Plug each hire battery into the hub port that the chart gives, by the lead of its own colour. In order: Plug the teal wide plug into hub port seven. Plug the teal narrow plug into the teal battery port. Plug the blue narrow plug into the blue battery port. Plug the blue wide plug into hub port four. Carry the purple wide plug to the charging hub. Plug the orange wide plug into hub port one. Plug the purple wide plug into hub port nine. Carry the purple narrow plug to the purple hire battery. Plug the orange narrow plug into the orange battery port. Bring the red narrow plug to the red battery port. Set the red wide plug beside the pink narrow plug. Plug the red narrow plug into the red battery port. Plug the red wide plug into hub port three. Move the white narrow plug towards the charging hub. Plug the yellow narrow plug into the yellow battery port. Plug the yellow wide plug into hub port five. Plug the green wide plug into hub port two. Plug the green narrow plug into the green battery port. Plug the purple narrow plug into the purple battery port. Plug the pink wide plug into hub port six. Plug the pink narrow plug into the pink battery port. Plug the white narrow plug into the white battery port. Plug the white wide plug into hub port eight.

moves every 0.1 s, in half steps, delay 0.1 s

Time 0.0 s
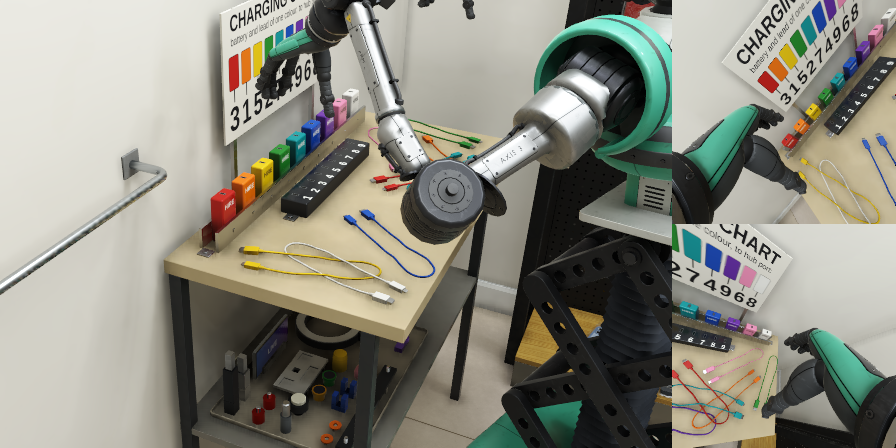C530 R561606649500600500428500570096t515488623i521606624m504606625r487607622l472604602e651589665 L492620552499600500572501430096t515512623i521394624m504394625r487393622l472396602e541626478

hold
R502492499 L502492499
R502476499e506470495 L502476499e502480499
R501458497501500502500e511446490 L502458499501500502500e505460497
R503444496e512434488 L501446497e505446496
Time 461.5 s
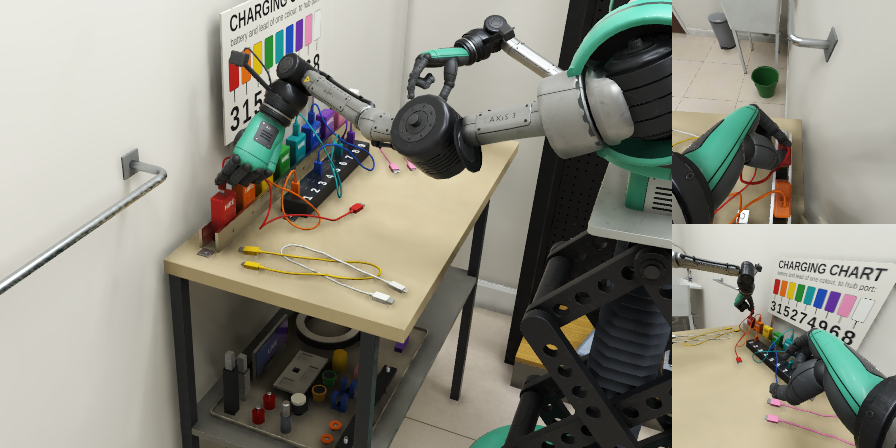C530 R553649633469579447410458491027t515518625i515576626m507544574r490540566l478539559e648644610 L458659555444579525508475597000t505462624i517449625m507455563r490457556l478458551e540614503

L502506504487502510500e500488511
L501508502490502507500
L497508499
L500510500498502501500
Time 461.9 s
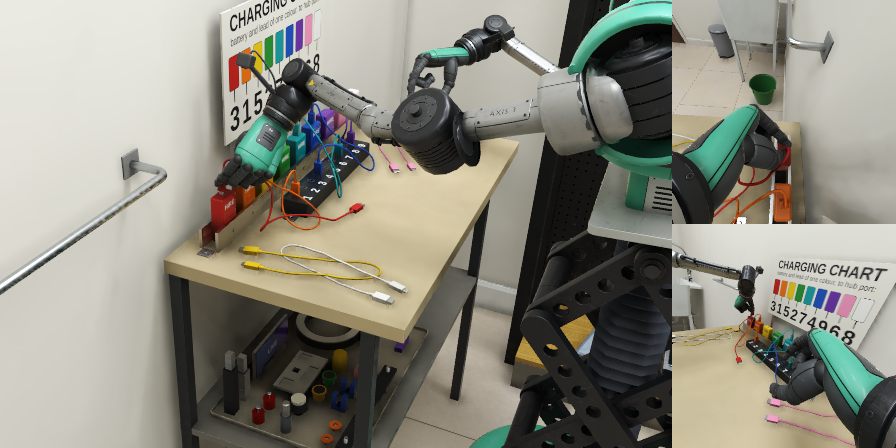C530 R553649633469579447410458491027t515518625i515576626m507544574r490540566l478539559e648644610 L457660555441578521510482598000t505462624i517449625m507455563r490457556l478458551e540612504

L500510500496504502500t510487497i502509497e497496499
L501514497t510485496i502511496e498500495
L502514495497504499500t510483495i502512495e499508492
L500514496t510482495i502513495e503510497
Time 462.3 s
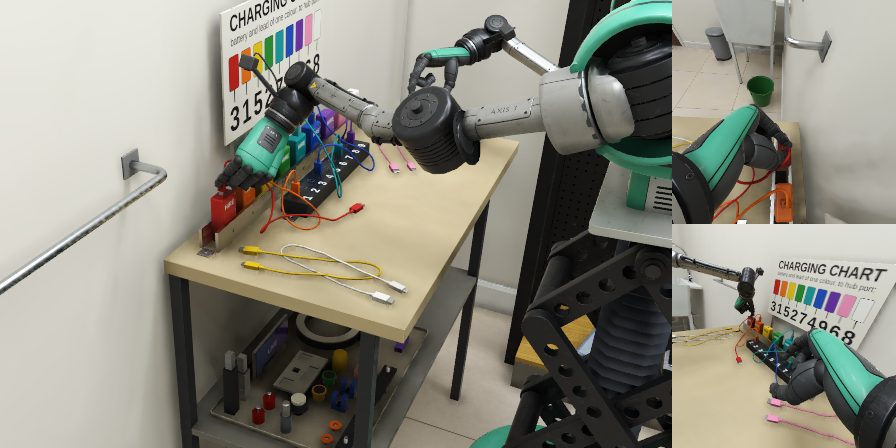C530 R553649633469579447410458491027t515518625i515576626m507544574r490540566l478539559e648643610 L458660556440577521513483598000t506463624i518451625m507455563r490457556l478458551e540612504

L497514497t510479494i502514494e503506503
Lt511478493i502516493l500500499e502502504
Lt511477493i500516492
L498512496
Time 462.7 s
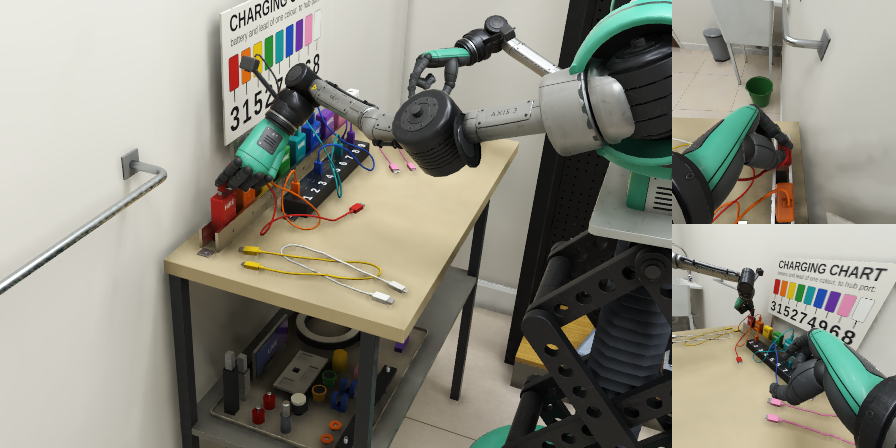C530 R553649633469579447410458491027t515518625i515576626m507544574r490540566l478539559e648644610 L458661556440577521514484598000t502461623i518455624m507455563r490457556l478458551e540613504

Lt515481495
Li501505498
Lt509496500i499496502
Lt509501502i499492504
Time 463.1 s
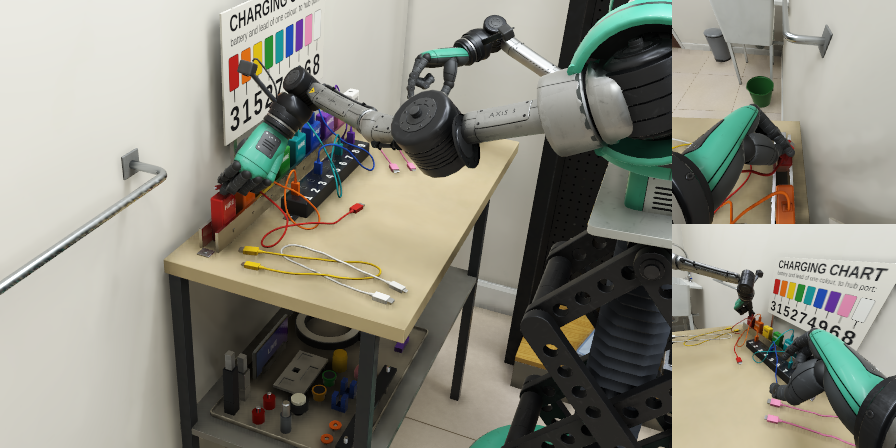C530 R552649633469579447410458491027t515518625i515576626m507544574r490540566l478539559e648644610 L457662555441578521514484598000t507448620i520466618m507455563r490457556l478458551e540613504

Lt508508504i497483507m500501503r500501503l501501503
Lm500502506r500502505l501502505
Lm500502508r500502507l501502506
hold
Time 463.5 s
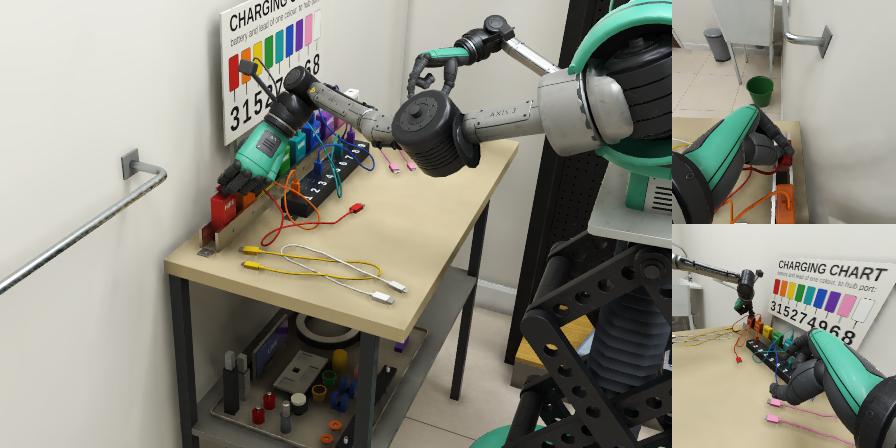C530 R553649633469579447410458491027t515518625i515576626m507544574r490540566l478539559e648644610 L457662555441578521514484598000t504452621i519464619m507456565r490459559l479460553e540613504

Lm500500505r500500504l500500503
Lm500500504l500500502
Lr500500502l500500502
L500498500
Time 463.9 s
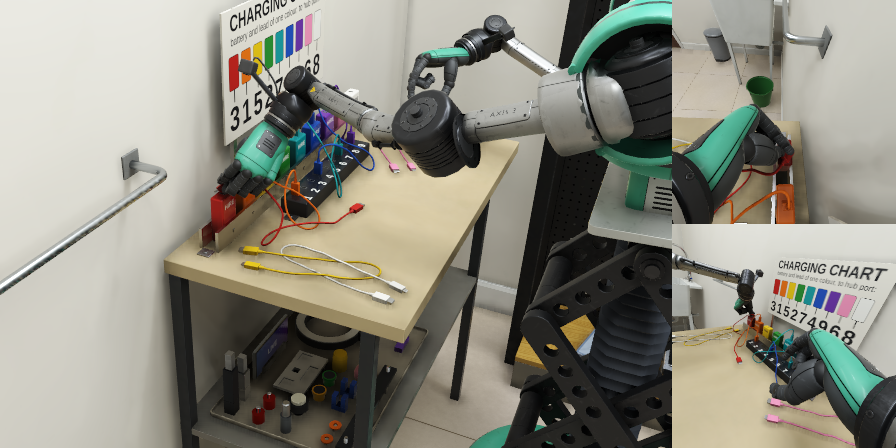C530 R553649633469579447410458491027t515518625i515576626m507544574r490540566l478539559e648644610 L457662555441578521514484598000t504453622i519464620m507457573r490459565l478461558e540613504

L500484500502496499500
L500472500504494498500
L500476500504494498500t512490498i500501500m500500497r500500497l501500497
Lt508488496
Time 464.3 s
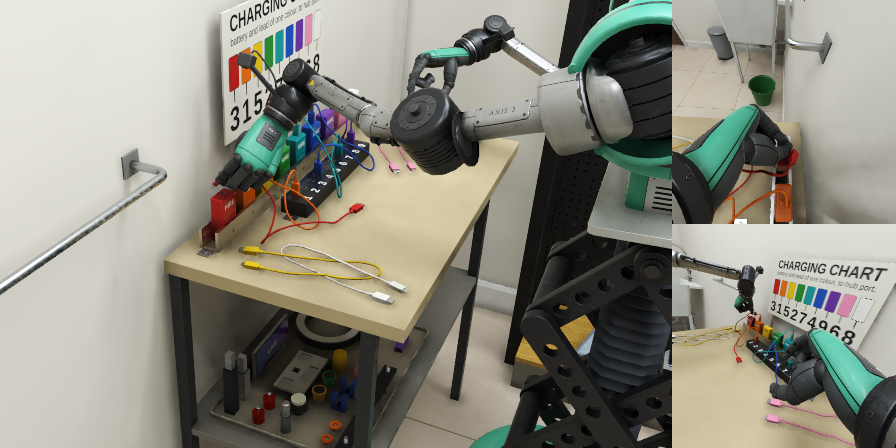C530 R552649633469579447410458491027t515518625i515576626m507544574r490540566l478539559e648644610 L457659555441578521511482598000t508456624i518454624m507457574r490460566l478461559e540612504

Li501508497m500500497r500500497
Lt507503502i499495502m500500498r500499498l500499499
Li499494502m500500501r500500501l500500501
Lm500500502r500500502l500500502
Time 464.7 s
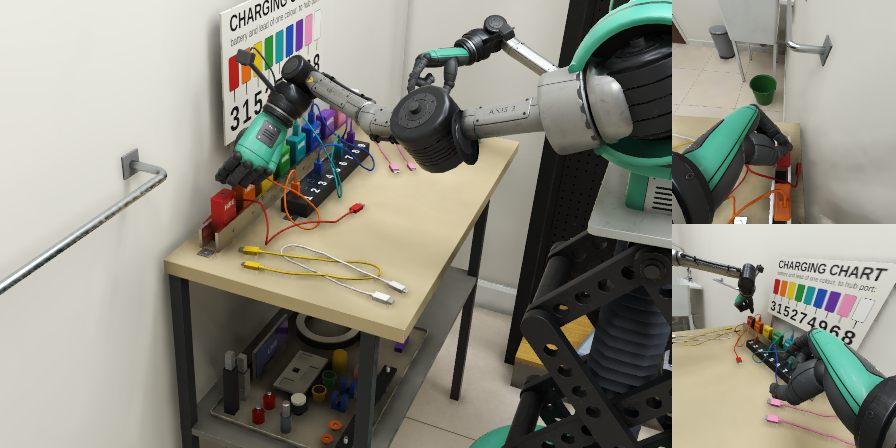C530 R553649633469579447410458491027t515518625i515576626m507544574r490540566l478539559e648644610 L457658555441578521510482598000t507456624i518454624m507457570r490459562l479460556e539611504

Lt507500500m500500503r500500503
Lm500500502r500500502l500500502
Lt507499500i499497501m500500502
Lt507498500i500499500m500500501
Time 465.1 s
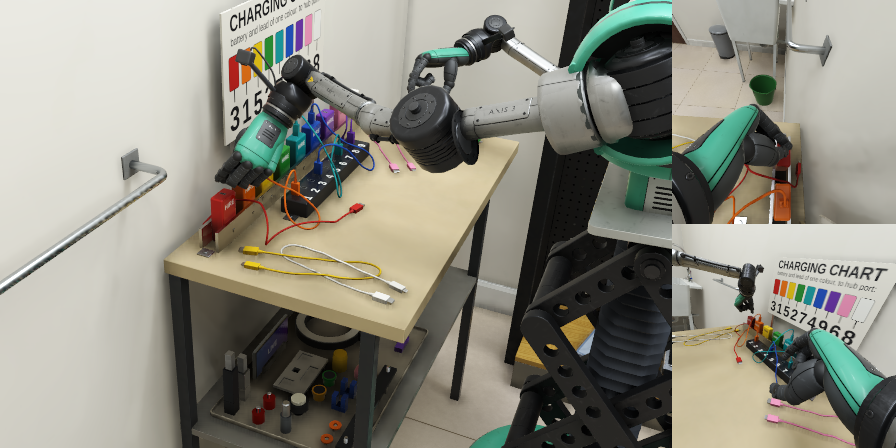C530 R553649633469579447410458491027t515518625i515576626m507544574r490540566l478539559e648644610 L457658555441578521510482598000t508456623i517453624m507457573r490460565l478461559e539611504

Lt506500500i500497501
Lt507497499i501499500m500500499r500500499l501500499
Lt506497499m500500498r500500498
L502500499t506502500i500495501m500500499r500500499
Lt505510501i499487503m500500501r500500501l500500501
Lt505514501i499483502m500500502r500500502
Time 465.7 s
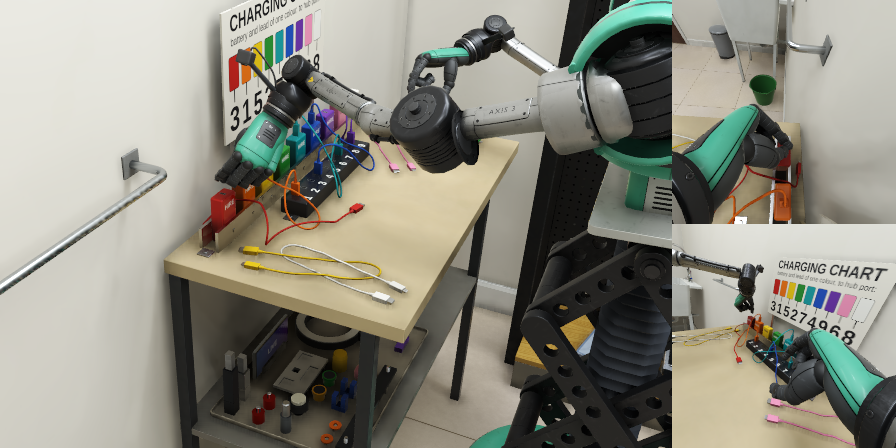C530 R553649633469579447410458491027t515518625i515576626m507544574r490540566l478539559e648644610 L458658555441578521510482598000t508457622i519453624m507457572r490460564l479461558e539612504

Lt504512501i500486501
Li499493500
hold
Lt501500500i498500500
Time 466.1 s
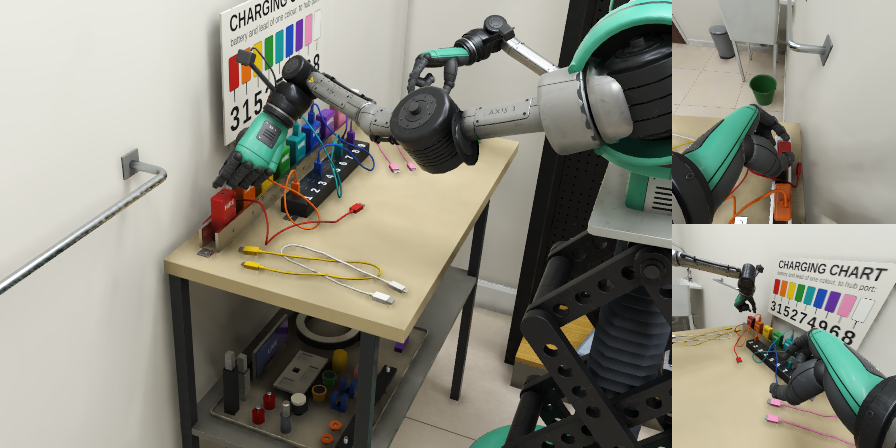C530 R553649633469579447410458491027t515518625i515576626m507544574r490540566l478539559e648644610 L458658555441578521510482598009t514470624i517436626m507457574r490460566l479461559e539612504

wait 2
L502498499
L504492498t500500501
L507486497i499500500
L513476494
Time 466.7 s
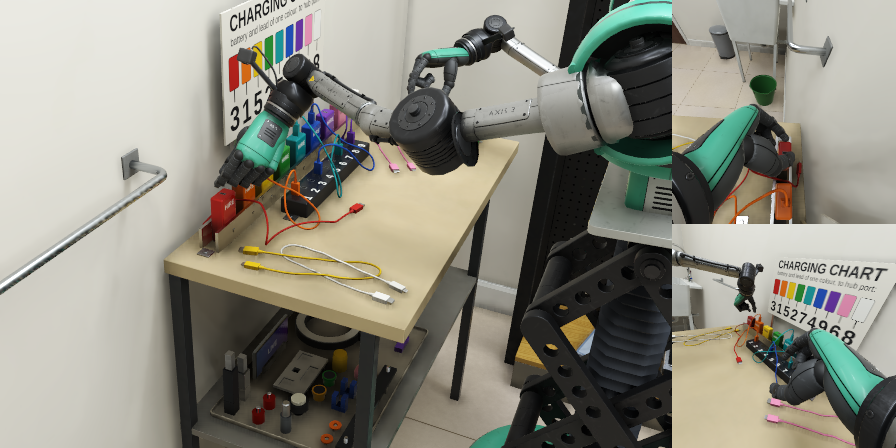C530 R553649633469579447410458491027t515518625i515576626m507544574r490540566l478539559e648644610 L458657555441578521510482598008t514470624i516436626m507457574r490460566l479461559e539612503

L518464492t501499500
L526450491
L534440487
L537432486500502500500
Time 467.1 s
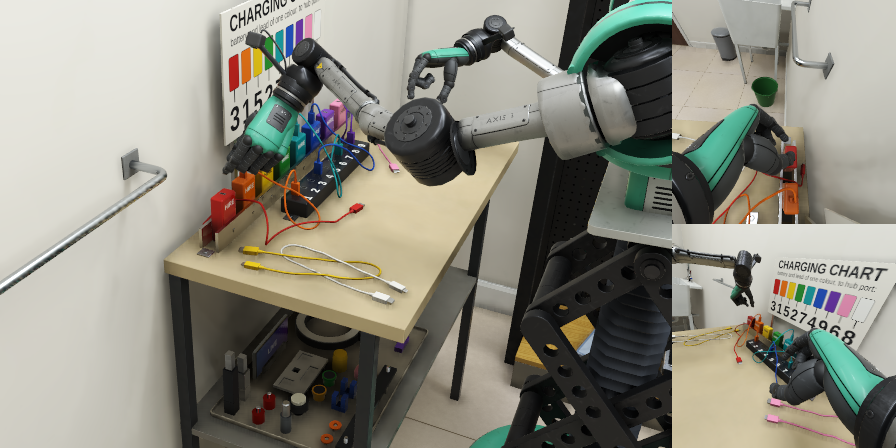C530 R552649633469579447410458491027t515518625i515576626m507544574r490540566l478539559e648644610 L463649554441578521510482598008t515470624i515436626m507457574r490460566l479461559e537614498

L542432481500504500500e486500463
L545450478499510503500e477492442
L549476472496518506500e467478421
L554504463493528510500e475490408
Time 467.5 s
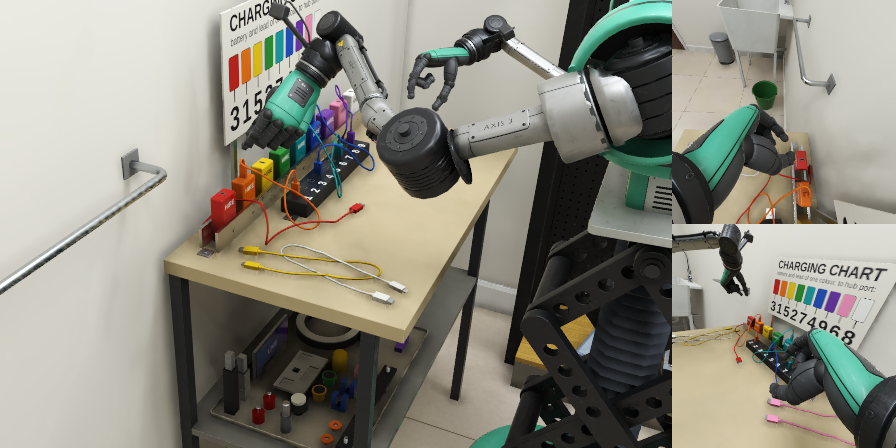C530 R553649633469579447410458491027t515518625i515576626m507544574r490540566l478539559e648643610 L472637550440577524516482597008t515469624i515436626m507457574r490460566l479461559e534614489

L557520460493534510500e493510405
L559526461493536510500e505518406
L559526461493538510500
L557526462493538510500
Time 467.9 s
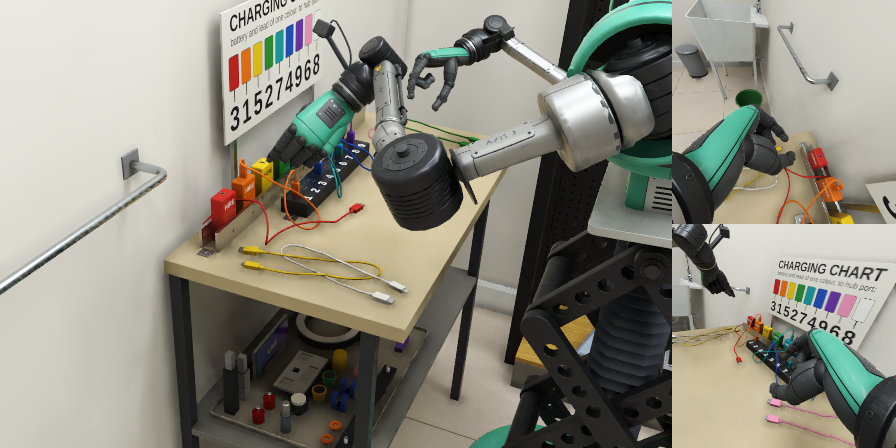C530 R552649633469579447410458491027t515518625i515576626m507544574r490540566l478539559e648643610 L484640542441573535540489591008t515469624i515436626m507457574r490460566l479461559e531614469

L557526462494536511500
L556524462496536511500
L554522463495534509500e517488420
L543518472494528507500
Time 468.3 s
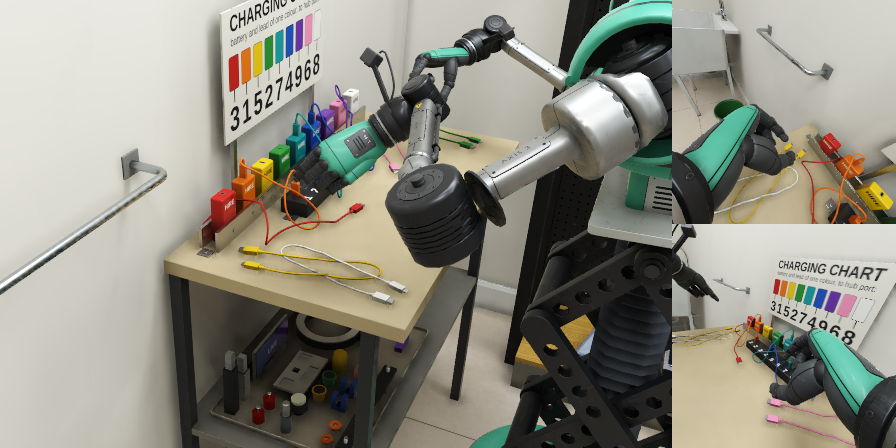C530 R553649633469579447410458491027t515518625i515576626m507544574r490540566l478539559e648643610 L496645535447570547564497577008t515469624i515436626m507457574r490460566l479461559e535616450

L529512481496518506500
L514506492499510503500
hold
L500500500
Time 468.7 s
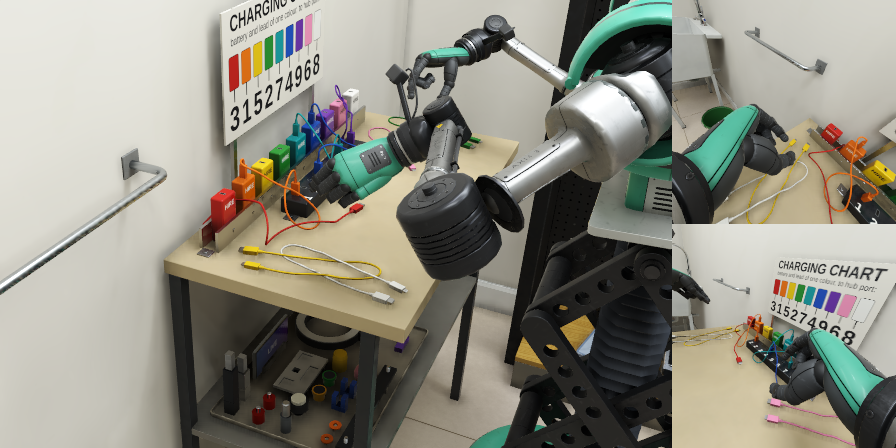C530 R553649633469579447410458491027t515518625i515576626m507544574r490540566l478539559e648644610 L502647531450570552573501569008t515469624i515436626m507457574r490460566l479461559e537614441

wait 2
L497500499496504502500t500502500i500498500
L496500500492510501500
L492500501486518504500t500502500
L490500502482524504500
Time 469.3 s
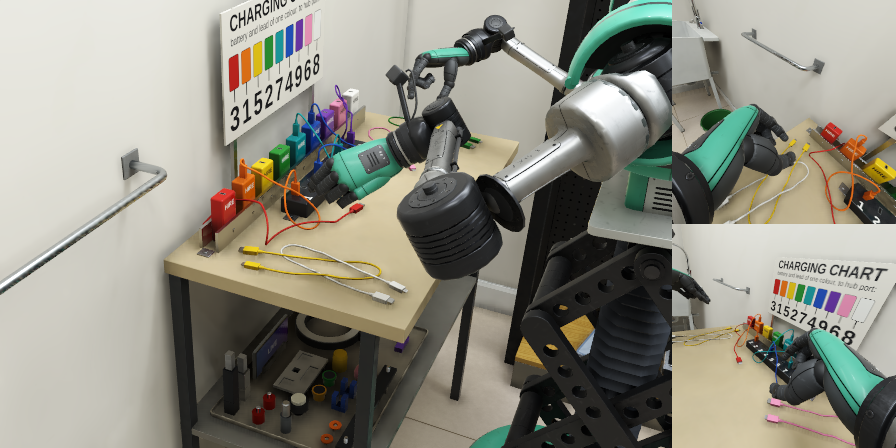C530 R553649633469579447410458491027t515518625i515576626m507544574r490540566l478539559e648644610 L501647531452571551575503566010t515471624i515435626m507457574r490460566l479461559e537613440

L489502505478528505500
L486502504478530505500
L486500504476532506500
L488500503476532504500e499472483
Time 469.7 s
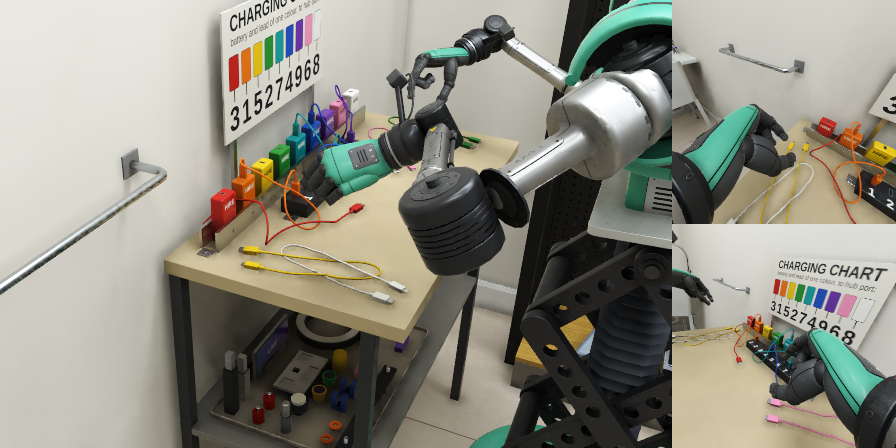C530 R553649633469579447410458491027t515518625i515576626m507544574r490540566l478539559e648644610 L499648532458576549584513552011t515472624i515434626m507457574r490460566l479461559e537609437

L489500505476532504500e498472486
L488500503478530505500
L489502505478530505500
L487502506476530506500
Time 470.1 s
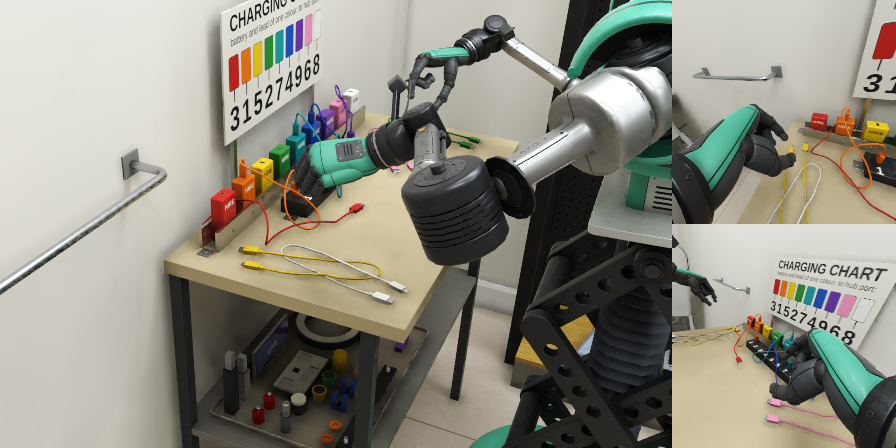C530 R553649633469579447410458491027t515518625i515576626m507544574r490540566l478539559e648643610 L497649533467584543594524525011t515472624i515434626m507457574r490460566l479461559e537604433

L487502506476532506500
L489500505478532505500
L488502503477532503500
L488500503476530504500
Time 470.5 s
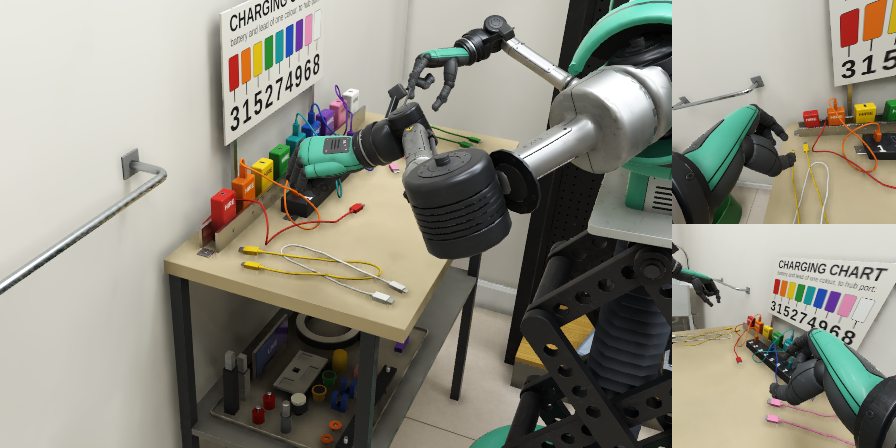C530 R552649633469579447410458491027t515518625i515576626m507544574r490540566l478539559e648643610 L494649534472589536595530498011t515472624i515434626m507457574r490460566l479461559e537601431

L489502505476530506500
L490502507476532506500
L489502505476532506500e494478501
L489500505478532505500
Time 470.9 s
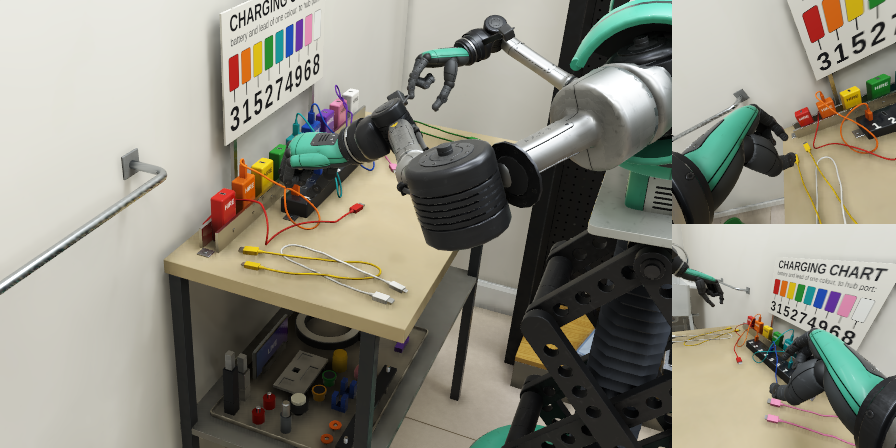C530 R553649633469579447410458491027t515518625i515576626m507544574r490540566l478539559e648643610 L492650534475593527592531475011t515472624i515434626m507457574r490460566l479461559e537598431

L489500505477530503500
L489502505476530504500
L489502505476532506500
L490502507476532506500
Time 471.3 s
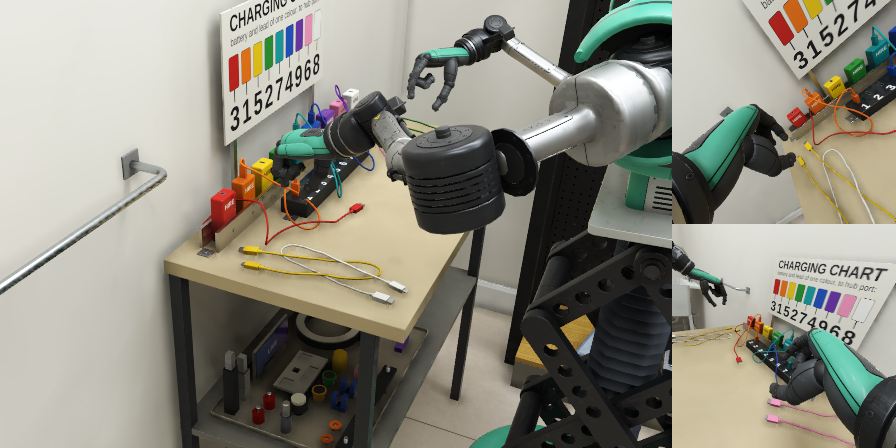C530 R553649633469579447410458491027t515518625i515576626m507544574r490540566l478539559e648643610 L490650535477596516582528450011t515472624i515434626m507457574r490460566l479461559e535594432

L490504507476530506500
L489502505476530504500
L491502504476532504500
L492502506478532505500
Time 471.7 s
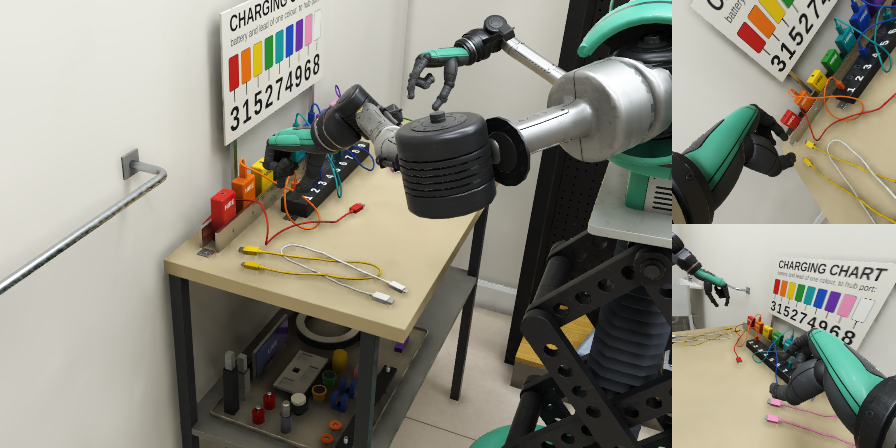C530 R553649633469579447410458491027t515518625i515576626m507544574r490540566l478539559e648643610 L487651536475597502565519426011t515472624i515434626m507457574r490460566l479461559e533591435

L491504504478532505500
L489504505478532505500e487478521
L491502509481532506500
L490504513484534507500
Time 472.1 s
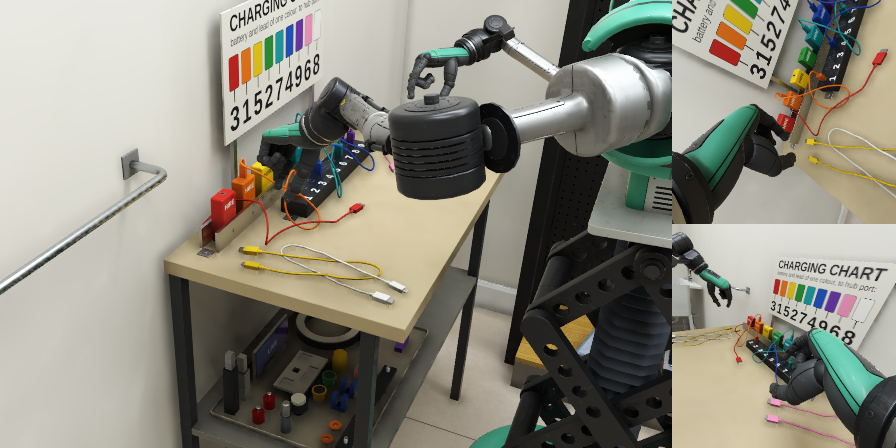C530 R553649633469579447410458491027t515518625i515576626m507544574r490540566l478539559e648644610 L485652536470595493545507411011t515472624i515434626m507457574r490460566l479461559e531587438

L490506517491536509500
L491510519498536510500
L490508522500538509500
L491510524500538509500
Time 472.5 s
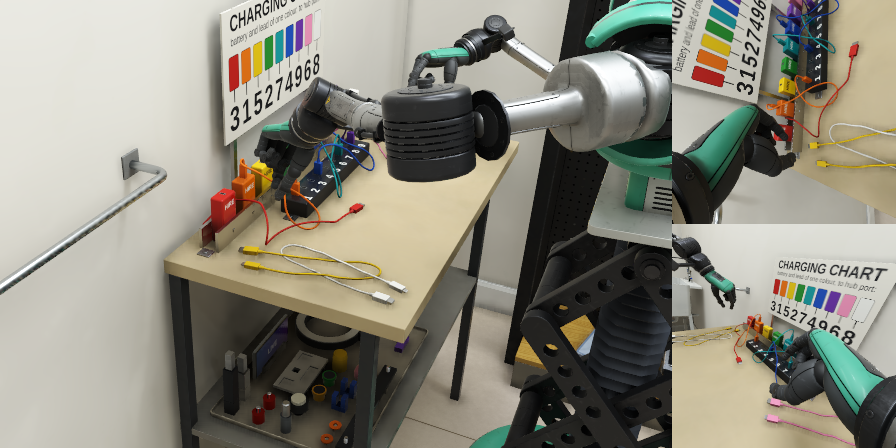C530 R553649633469579447410458491027t515518625i515576626m507544574r490540566l478539559e648644610 L482653540462593494521502402011t515472624i515434626m507457574r490460566l479461559e529586442

L489510525502538510500
L489510525502540510500
L488508523502540510500
L491510524501540508500
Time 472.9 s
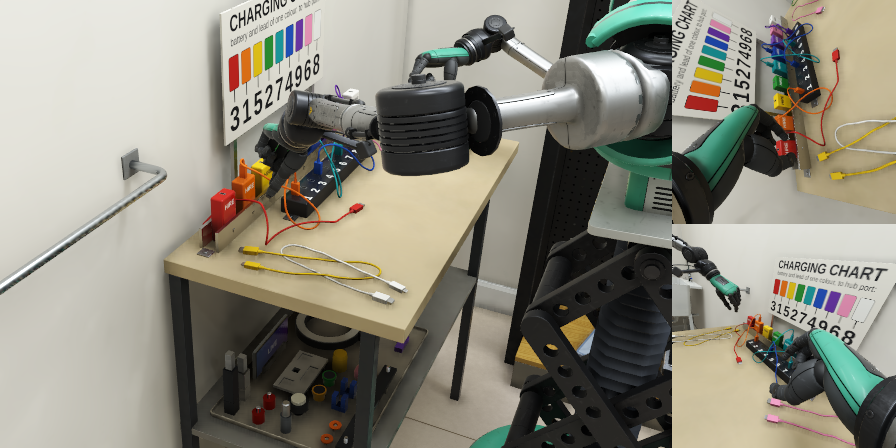C530 R553649633469579447410458491027t515518625i515576626m507544574r490540566l478539559e648644610 L480655546456590506492503400011t515472624i515434626m507457574r490460566l479461559e528586445

L491510524501538508500
L489510525502538510500
L488510523500538511500
L490514522500538509500
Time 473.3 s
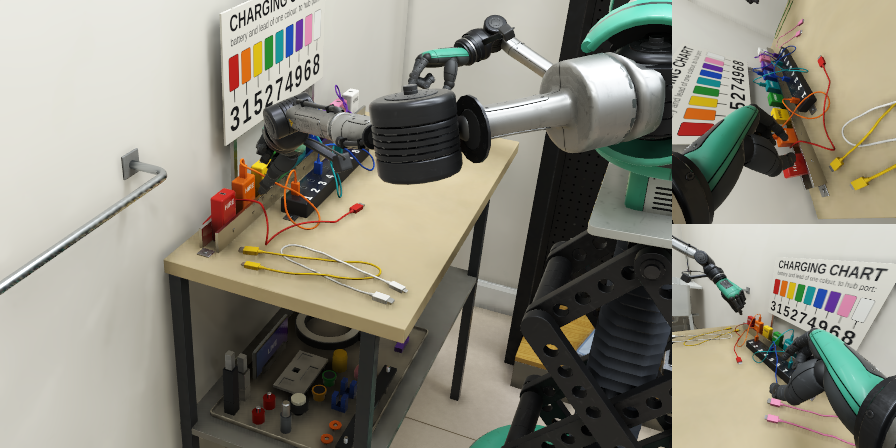C530 R553649633469579447410458491027t515518625i515576626m507544574r490540566l478539559e648644610 L477657551454587519465502406011t515472624i515434626m507457574r490460566l479461559e527591450

L493520518501530508500
L495524513502520505500
L496524506502510504500
L498518501e500506509
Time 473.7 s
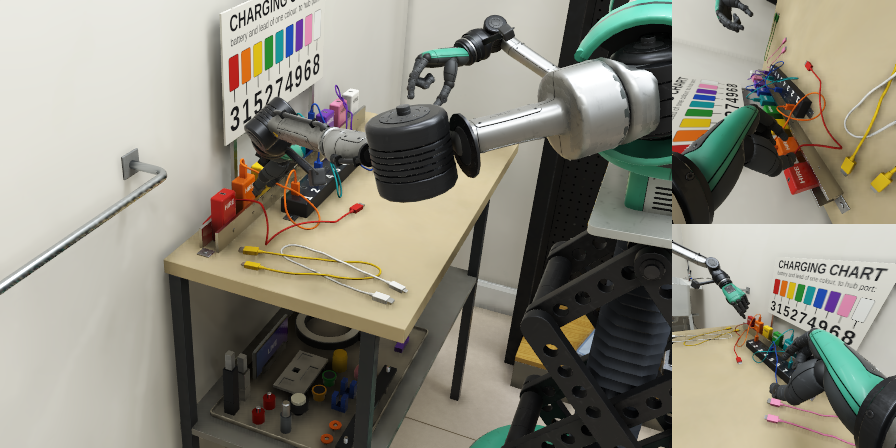C530 R552649633469579447410458491027t515518625i515576626m507544574r490540566l478539559e648644610 L476661556454584529446500416011t515472624i515434626m507457574r490460566l479461559e527599456

L500510500500502500500
hold
hold
hold
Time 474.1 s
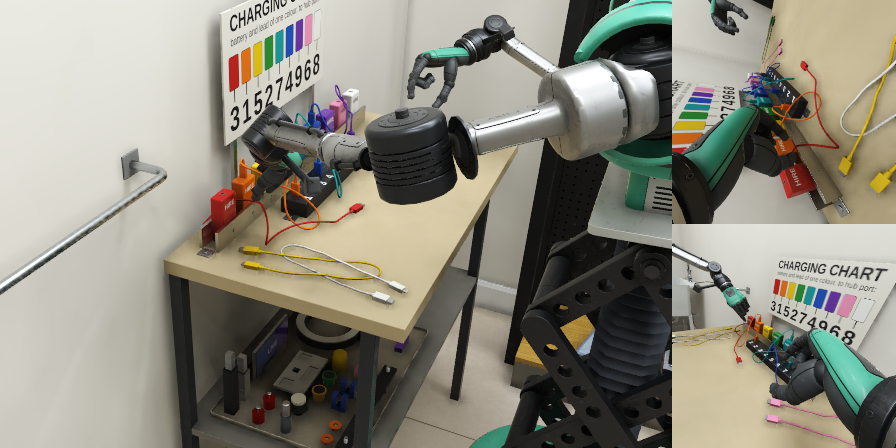C530 R553649633469579447410458491027t515518625i515576626m507544574r490540566l478539559e648643610 L475664556455584531444500417011t515472624i515434626m507457574r490460566l479461559e527600457

hold
L498504501
L497510503499498503500
L496518506
L495522509
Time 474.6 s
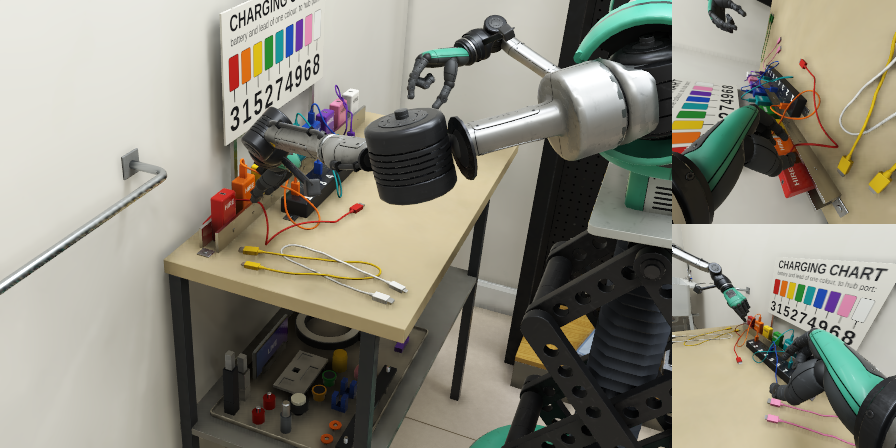C530 R553649633469579447410458491027t515518625i515576626m507544574r490540566l478539559e648644610 L475665556454583530445499417011t515472624i515434626m507457574r490460566l479461559e527600458

L496522506
L499518503
L500514500
L500510500
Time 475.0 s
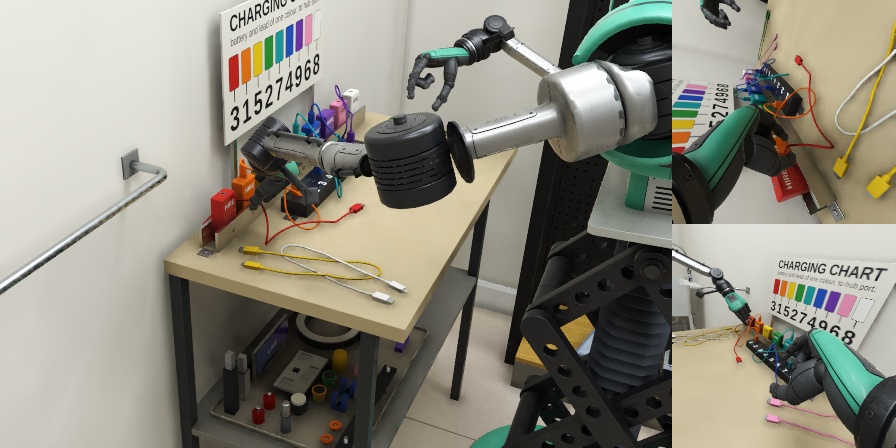C530 R552649633469579447410458491027t515518625i515576626m507544574r490540566l478539559e648644610 L474670557454584530445499417011t515472624i515434626m507457574r490460566l479461559e527603460

hold
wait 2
Lt500494500i500506500
hold
Li500506500
